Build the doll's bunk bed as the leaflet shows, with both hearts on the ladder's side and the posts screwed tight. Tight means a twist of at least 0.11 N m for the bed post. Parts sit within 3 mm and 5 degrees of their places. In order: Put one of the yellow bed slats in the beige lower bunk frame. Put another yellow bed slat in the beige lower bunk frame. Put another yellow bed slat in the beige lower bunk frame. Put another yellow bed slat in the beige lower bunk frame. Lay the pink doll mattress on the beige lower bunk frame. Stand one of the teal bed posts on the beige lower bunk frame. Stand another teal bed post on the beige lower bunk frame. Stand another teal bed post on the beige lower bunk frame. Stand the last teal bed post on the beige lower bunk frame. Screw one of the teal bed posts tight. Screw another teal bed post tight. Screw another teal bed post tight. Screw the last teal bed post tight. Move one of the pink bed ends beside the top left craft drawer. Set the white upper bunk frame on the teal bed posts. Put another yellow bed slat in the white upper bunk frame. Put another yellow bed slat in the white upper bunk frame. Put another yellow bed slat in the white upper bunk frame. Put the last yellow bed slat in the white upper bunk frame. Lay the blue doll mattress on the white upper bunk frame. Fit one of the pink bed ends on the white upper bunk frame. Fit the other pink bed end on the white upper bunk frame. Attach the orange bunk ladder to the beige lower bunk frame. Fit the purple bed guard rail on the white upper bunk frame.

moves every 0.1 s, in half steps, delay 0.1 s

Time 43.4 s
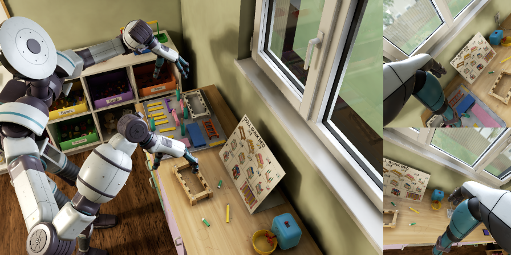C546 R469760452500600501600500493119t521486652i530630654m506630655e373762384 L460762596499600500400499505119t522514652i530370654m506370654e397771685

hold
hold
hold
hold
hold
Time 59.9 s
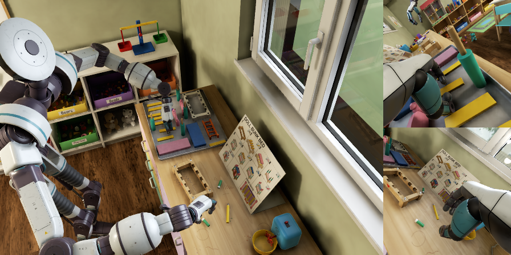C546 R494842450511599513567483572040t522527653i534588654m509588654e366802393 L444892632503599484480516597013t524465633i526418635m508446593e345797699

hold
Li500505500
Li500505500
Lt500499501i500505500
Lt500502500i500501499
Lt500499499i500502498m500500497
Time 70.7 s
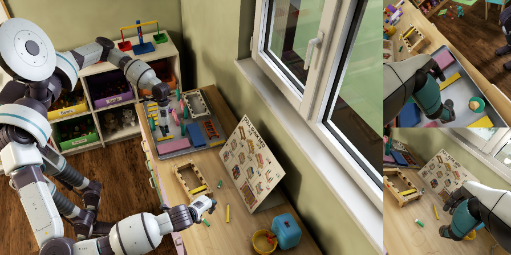C546 R494842450511599513567483572040t522527653i534588654m509588654e366802393 L438880623495597523479476595034t521480640i523403641m508446592e355788700

L507530502500502502500t501501500
L502530501
L502520501t501500500
L500512502
L504504507
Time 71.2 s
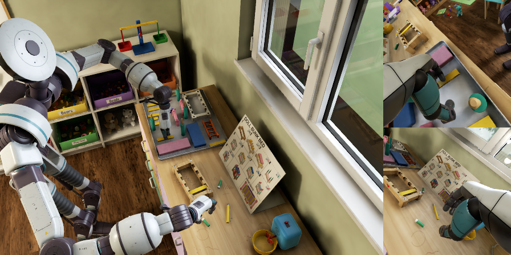C546 R494842450511599513567483572040t522527653i534588654m509588654e366802393 L439886624494597524480476595035t523481640i523404642m508446592e356791699

L508504517
L514504525
L517504529
L516500531
L515496527500498500500i499499501
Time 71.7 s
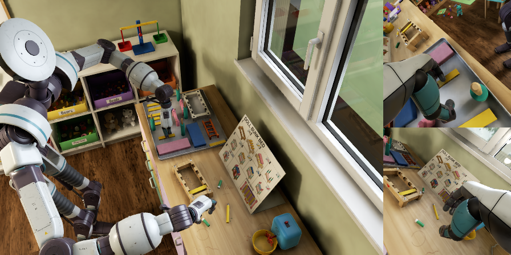C546 R494842450511599513567483572040t522527653i534588654m509588654e366802393 L442887628495597523481476595034t523480640i523404641m508446592e356791699

L513490519498498499500i499498501
L510486508493498498500i500499500
L505484497485498497500i500500499
L503488485476496495500
L503494479469494493500
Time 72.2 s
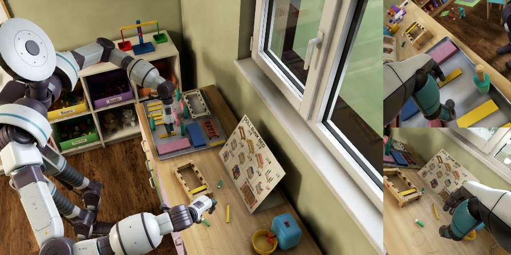C546 R494842450511599513567483572040t522527653i534588654m509588654e366802393 L444884631495598518479481596035t523480640i523403642m508446592e355789700

L502502475465492492500
L502506475467492492500
L501508477469494491500
L502508483478496493500
L502506489485496496500
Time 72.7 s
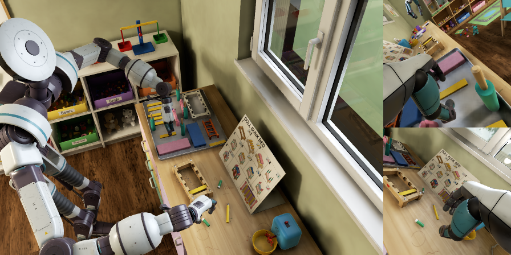C546 R494842450511599513567483572040t522527653i534588654m509588654e366802393 L445884624502600492473509596035t523480640i523403641m508446592e350790701

hold
hold
hold
hold
L500502500t501496494i502504494
Lt501493493i502507494
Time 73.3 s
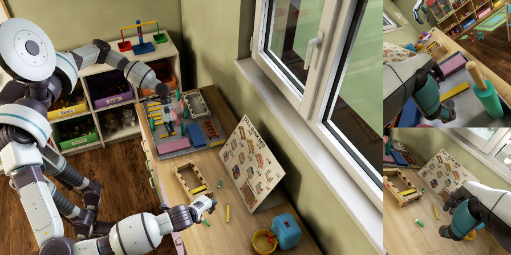C546 R494842450511599513567483572040t522527653i534588654m509588654e366802393 L446885622504599485472516595035t523480640i523403641m508446592e348792701

Lt501490494i502510495
L500502500t500490498i501510499
Li500505500
Li500504500
Lt500505500i500503500
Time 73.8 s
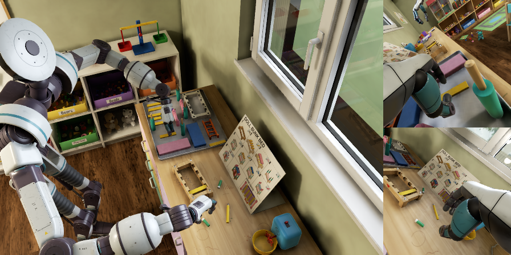C546 R494842450511599513567483572040t522527653i534588654m509588654e366802393 L446885622504599485472516595016t524467633i525416635m508446592e348792701

L500502498t501504499i501505498m500500498
L499514496t500501500i500501500m500500501
L496526493498502500500t500497500
L496532493t500496500e504516493
L497530495t500499500i500501500m500499500
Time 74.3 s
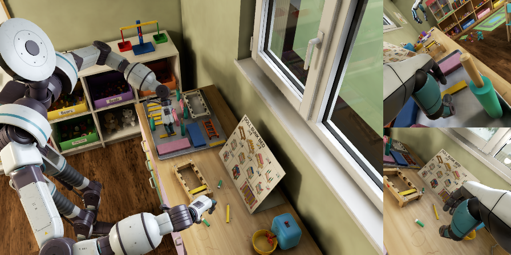C546 R494842450511599513567483572040t522527653i534588654m509588654e366802393 L445889621504599484473516595015t524468633i526418635m508446593e348794700

L500520498t500498499i500503499m500500497
L498512499t500499500i500499500m500499500
Lt500499500m500500501
Lt500499501
hold
Lt500500502
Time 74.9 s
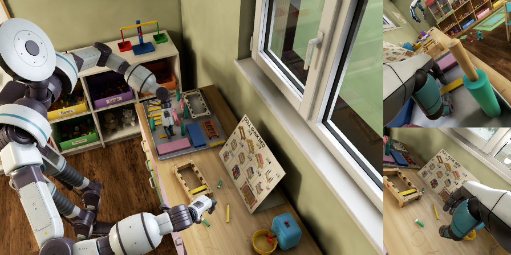C546 R494842450511599513567483572040t522527653i534588654m509588654e366802393 L445892621504599484473516595013t524465632i526418635m508446593e349796699

hold
Lt500497501i500503500
Lt500496500i500505500
hold
Li500505500
Lt500499501i500505500
Li500505500
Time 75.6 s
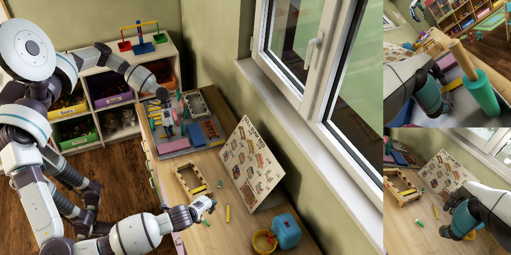C546 R494842450511599513567483572040t522527653i534588654m509588654e366802393 L445892621504599484473516595007t524461632i526422635m508446593e349796699

Lt500502500i500501499
Lt501500499i501503498m500500498
Lt501497498i501504497m500501496
Lt501496499i501505498
L503494495t501494499i501506498m500500496
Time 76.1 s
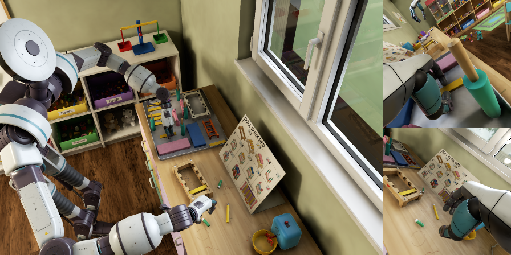C546 R494842450511599513567483572040t522527653i534588654m509588654e366802393 L445892621504599484473516595006t524462632i527424635m508446591e349796699

L506480484m500500496
L513466462502498500500i501507497m500500496
L520458440504496499500t501493497i501507497m500500496
L530456419504494501500
L537460407502494501500m500500496
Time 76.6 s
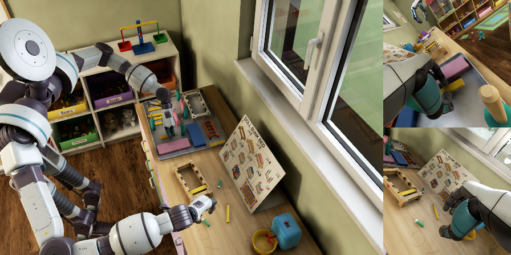C546 R494842450511599513567483572040t522527653i534588654m509588654e366802393 L448886612504599486471515595006t524462633i527425635m509446585e351796698

L541462397502494501500
L539468396504494501500m500500496
L540470395504492501500e563532454
L540476394504492501500m500499498e566534449
L542478393504492501500
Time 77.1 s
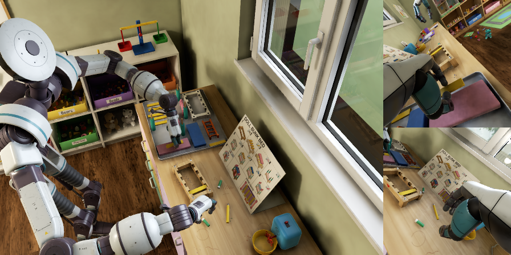C546 R494842450511599513567483572040t522527653i534588654m509588654e366802393 L458878587503599489465511593006t524462633i527425635m509446580e365804689

L542486393504494501500
L542488393504494501500
L540492392504492501500
L535502397504492501500
L532510410504494499500
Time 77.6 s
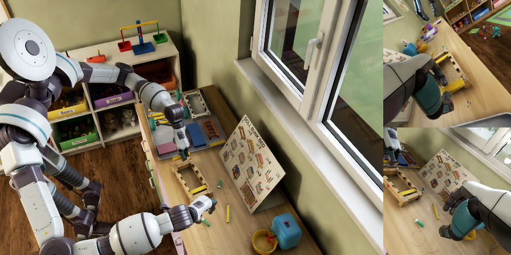C546 R494842450511599513567483572040t522527653i534588654m509588654e366802393 L469875561501600494459506591006t524462633i527425635m509445579e382814672

L525514432502496500500
L514516457
L507512478
L502506491500498498500
hold
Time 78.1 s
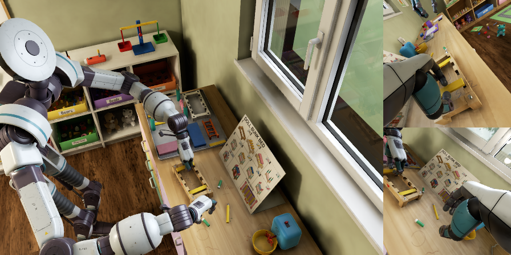C546 R494842450511599513567483572040t522527653i534588654m509588654e366802393 L473878548501600495457505590006t524462633i527425635m509445579e390820659

hold
L500502500505500503500
L502506500510498508500
L504510499513498509500
L502514500513500509500
